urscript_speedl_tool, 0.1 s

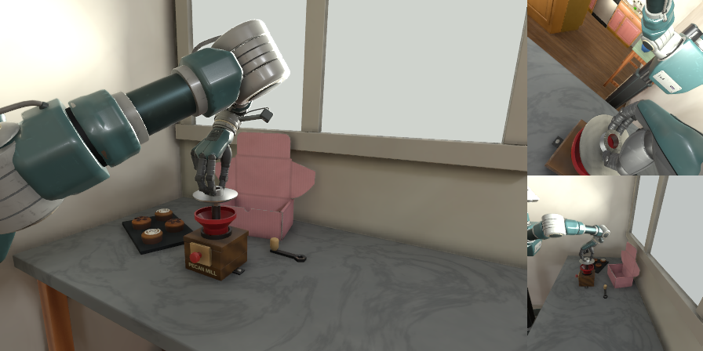R -110 195 714, -1 100 1, -46 0 -89, 30, tips 15 24 124, 24 69 125, 6 70 125, -10 42 56, -22 42 51. Base. Camera 398, 0 23 97, 100 -1 0

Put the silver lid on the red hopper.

speedl(in_tool([0.004, -0.006, 0.030, 0.00, 0.00, 0.00]), a=5)
rq_move(214)
set_thumb([0.000, 0.000, 0.000])
set_index([0.000, 0.000, 0.000])
set_middle([0.000, 0.000, 0.000])
set_ring([0.000, 0.000, 0.000])
set_little([0.000, 0.000, 0.000])
set_base([0.000, 0.000, 0.00])
